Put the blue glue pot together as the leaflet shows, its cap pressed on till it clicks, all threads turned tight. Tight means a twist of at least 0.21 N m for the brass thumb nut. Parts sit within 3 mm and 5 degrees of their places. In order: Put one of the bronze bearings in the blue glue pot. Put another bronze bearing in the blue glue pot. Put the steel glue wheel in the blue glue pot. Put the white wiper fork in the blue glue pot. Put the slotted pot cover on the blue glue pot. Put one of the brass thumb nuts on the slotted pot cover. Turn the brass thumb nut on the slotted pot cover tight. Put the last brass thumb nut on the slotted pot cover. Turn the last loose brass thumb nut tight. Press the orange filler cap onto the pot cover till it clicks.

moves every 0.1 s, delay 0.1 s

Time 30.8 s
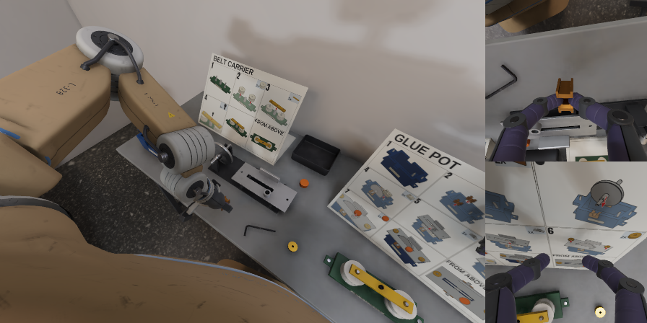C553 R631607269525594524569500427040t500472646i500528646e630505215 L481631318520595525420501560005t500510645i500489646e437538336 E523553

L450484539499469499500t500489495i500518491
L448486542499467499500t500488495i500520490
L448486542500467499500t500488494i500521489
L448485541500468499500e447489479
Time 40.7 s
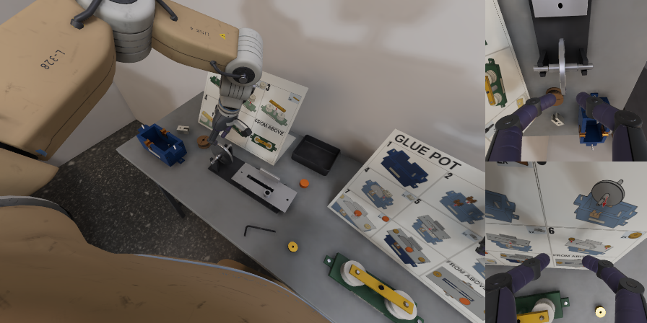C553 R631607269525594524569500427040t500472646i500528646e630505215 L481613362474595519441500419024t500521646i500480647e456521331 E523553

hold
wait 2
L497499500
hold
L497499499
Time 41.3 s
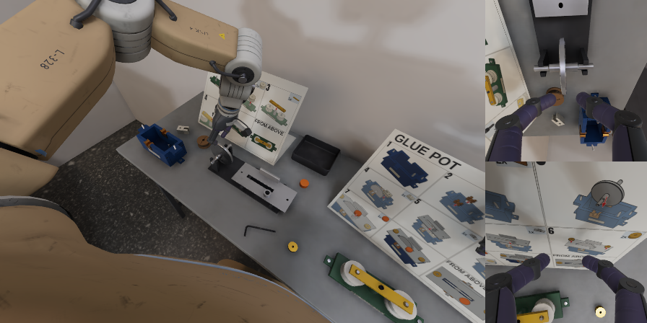C553 R631607269525594524569500427040t500472646i500528646e630505215 L480613362474595519441500419024t500521646i500480647e456521331 E523553

hold
hold
L499503500
L499508500
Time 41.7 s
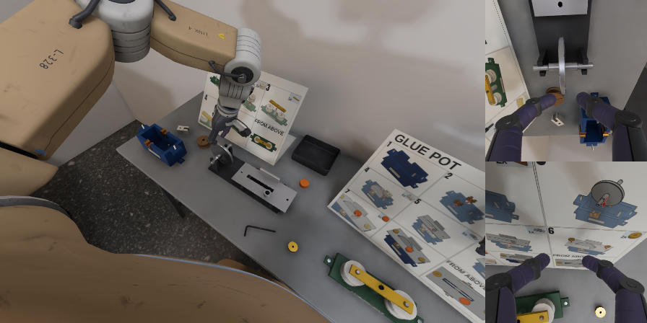C553 R631607269525594524569500427040t500472646i500528646e630505215 L480614362474595519441500419024t500521646i500480647e456521331 E523553

L499514501
L499518501
L499518500
L498515500
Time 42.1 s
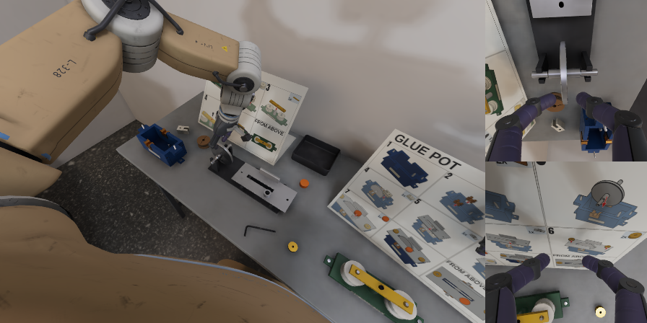C553 R631607269525594524569500427040t500472646i500528646e630505215 L481621363474595519441500419024t500521646i500480647e457526331 E523553

L498511499
L499506499t500495500i500505500
hold
L499500499t500495500i500505500
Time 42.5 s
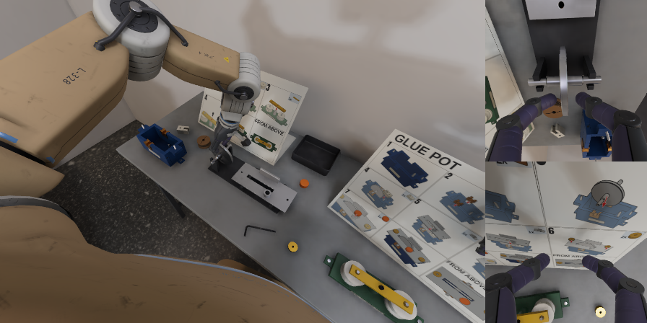C553 R631607269525594524569500427040t500472646i500528646e630505215 L481624363474595519441500419018t500517646i500483647e458529332 E523553

Lt500495500i500505500
Lt500495500i500505500
Lt500495500i500505500
Lt500495500i500505500
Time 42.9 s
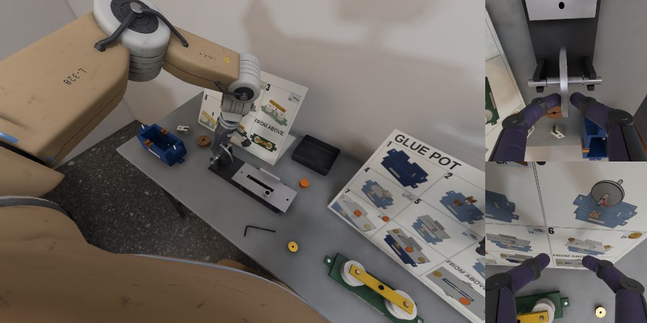C553 R631607269525594524569500427040t500472646i500528646e630505215 L481625363474595519441500419007t500511646i500487647e458529332 E523553

Lt500495500i500501500
Lt500496498i500508497
Lt500485492i500525487
Lt500476484i500538474
Lt500473482i500541470
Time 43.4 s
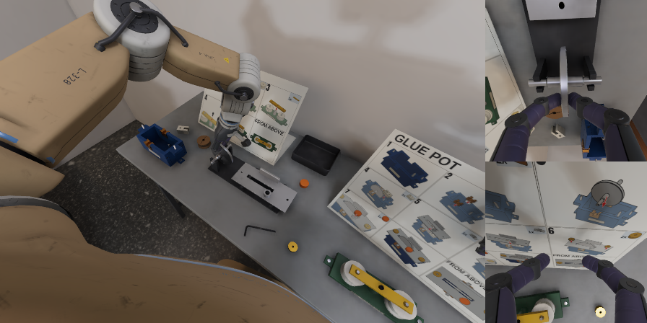C553 R631607269525594524569500427040t500472646i500528646e630505215 L481625363474595519441500419002t500508645i500490646e458529332 E523553

Lt500473483i500541471
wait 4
L499497499
hold
hold
L499491498
L498484498
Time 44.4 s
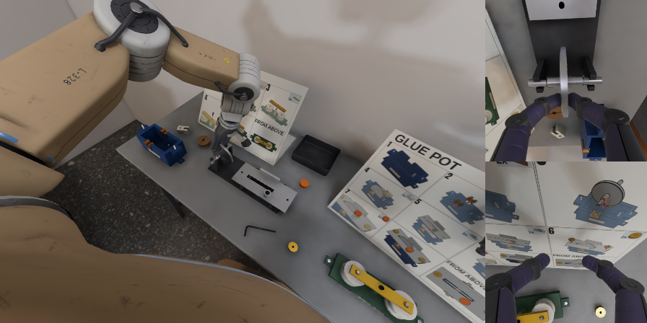C553 R631607269525594524569500427040t500472646i500528646e630505214 L481624363474595519441500419001t500508645i500490646e458529331 E523553

L498472499e498480497
L496461501
L487459506
L475465512500500499500
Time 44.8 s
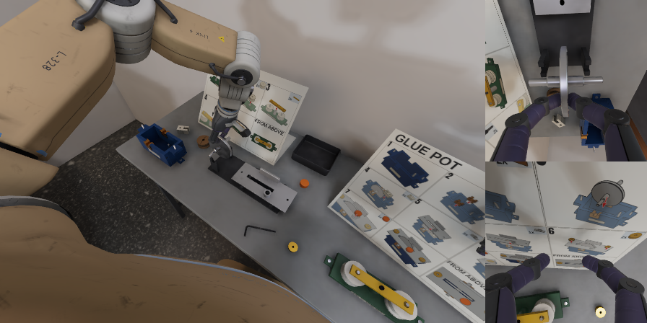C553 R631607269525594524569500427040t500472646i500528646e630505214 L479611364474595520441501419001t500508645i500490646e454519331 E523553

L458476520501500499500
L445485525501500499500
L438490526e456494501
L436492523e458497499
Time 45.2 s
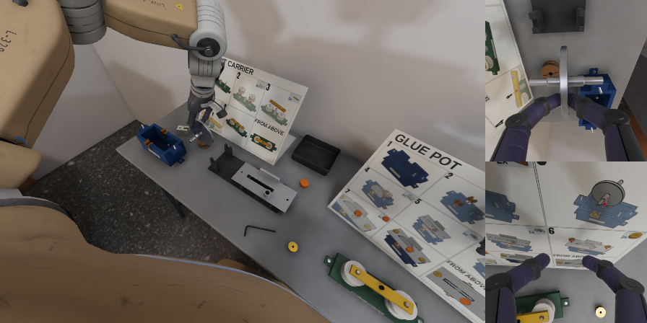C553 R631607269525594524569500427040t500472646i500528646e631505214 L458604374476595520441502420001t500508645i500490646e436514332 E523553

L434494518e458499497
L432496515500500501500e459501495
L434500512e462506494
L440505508500500501500e466513495
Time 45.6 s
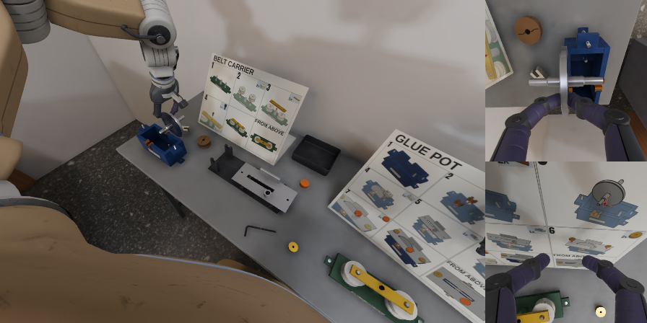C553 R631607269525594524569500427040t500472646i500528646e631505214 L430604381475595520441501420001t500508645i500490646e417515329 E523553

L455516503499500501500e476520498
L470524501e486525502
L486524500e496521504
L496519499501500501500e501516504
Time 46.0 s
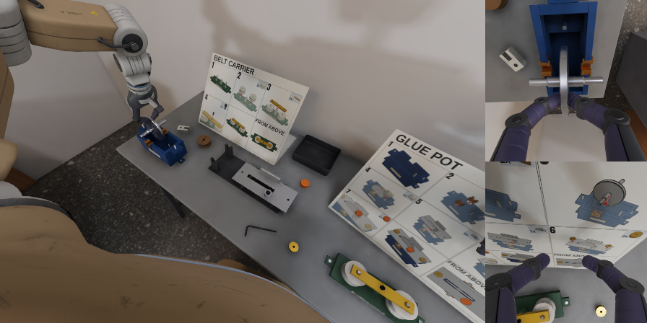C553 R631607269525594524569500427040t500472646i500528646e631505214 L416614383475595518441500420001t500508645i500490646e409524328 E523553

L501509498
hold
hold
hold
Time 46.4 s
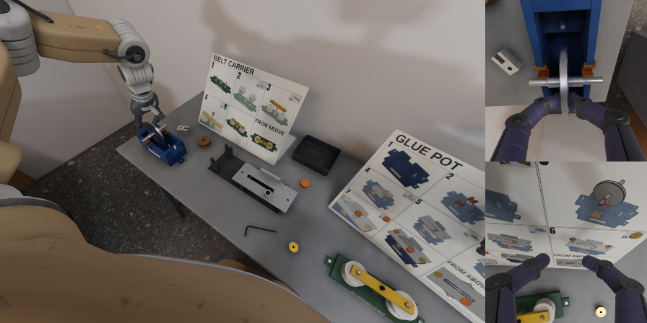C553 R631607269525594524569500427040t500472646i500528646e631505214 L416617383474595519441500420001t500508645i500490646e409526329 E523553

hold
hold
L501497498
L502497498
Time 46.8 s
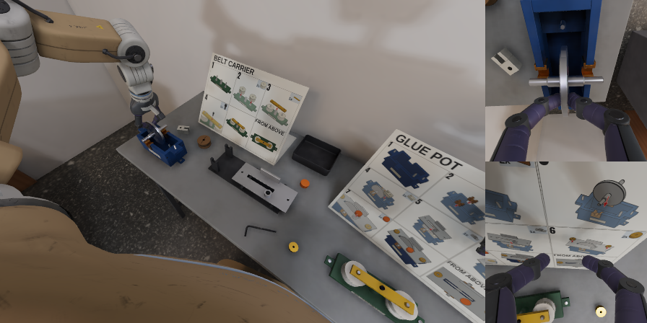C553 R631607269525594524569500427040t500472646i500528646e631505214 L416617383474595519441500420001t500508645i500490646e409526329 E523553

hold
L501496498
hold
hold
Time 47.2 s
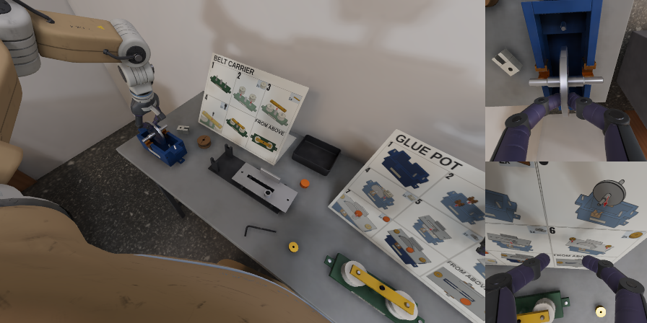C553 R631607269525594524569500427040t500472646i500528646e631505214 L416617383474595519441500420001t500508645i500490646e409526329 E523553

L500497497501500500500
L499499496503500498500
L499500497503501498500e491505497
L499500497
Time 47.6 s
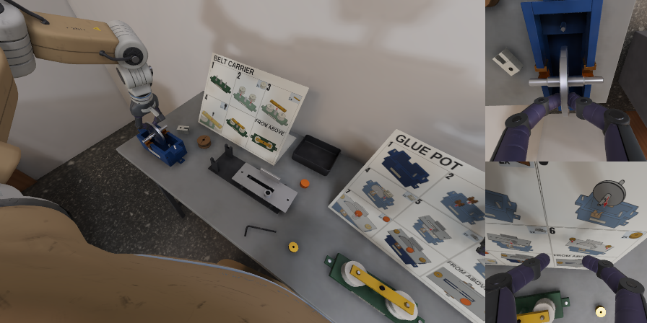C553 R631607269525594524569500427040t500472646i500528646e631505214 L416618382476595522440503420001t500508645i500490646e406527328 E523553

L500500498
L501500499
L501501499
L501501498
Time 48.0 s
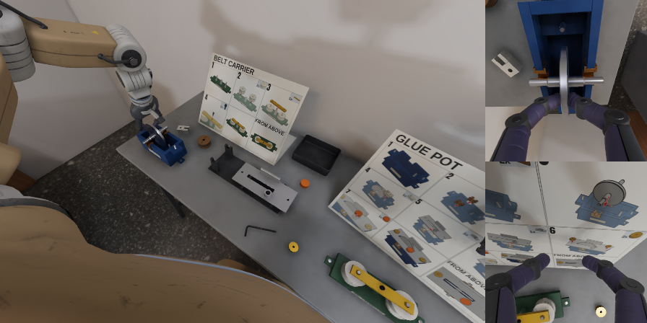C553 R631607269525594524569500427040t500472646i500528646e631505214 L416620382476595522440503420001t500508645i500490646e406528328 E523553

L500501498
L500501498
L500501498
L501501498e500509501
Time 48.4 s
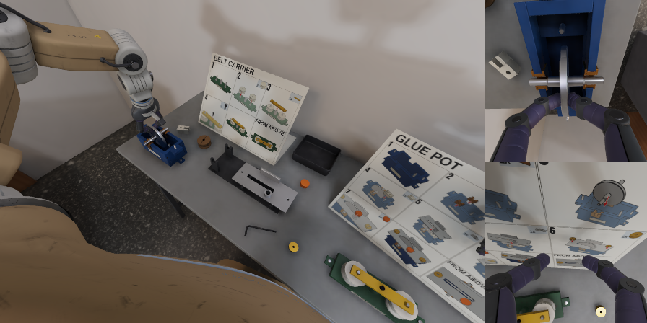C553 R631607269525594524569500427040t500472646i500528646e631505214 L416622382476595522440503420001t500508645i500490646e406529328 E523553

L501502498e500509501
L500502498e502508502
L501500499e502503501
hold
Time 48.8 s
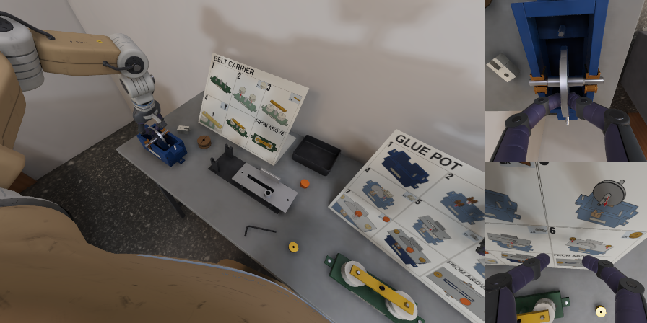C553 R631607269525594524569500427040t500472646i500528646e631505214 L416624382476595522440503420001t500508645i500490646e405532328 E523553

hold
hold
L500499499t500486493i500523488
Lt500501500i500501500
Lt500502500i500498500
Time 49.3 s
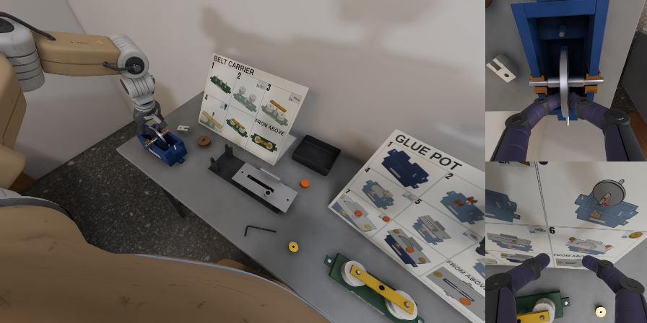C553 R631607269525594524569500427040t500472646i500528646e631505215 L416624382476595522440503420002t500508645i500490646e405532329 E523553

Lt500504500i500496500
Lt500509500i500491500
Lt500511500i500490500
Lt500508501i500494500
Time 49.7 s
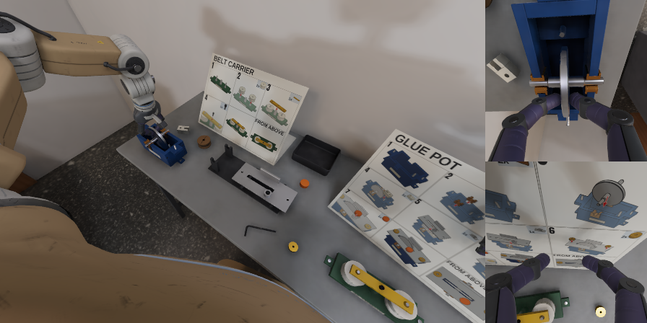C553 R631607269525594524569500427040t500472646i500528646e631505215 L416624383476595522440503420015t500515645i500484647e405533329 E523553

hold
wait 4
L499499498
hold
L499499499
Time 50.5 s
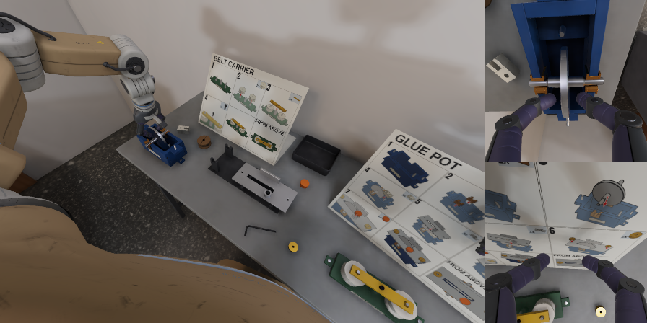C553 R631607269525594524569500427040t500472646i500528646e631505215 L416624382476595522440503420025t500521646i500480647e405533328 E523553

hold
hold
L500494499
L500489498
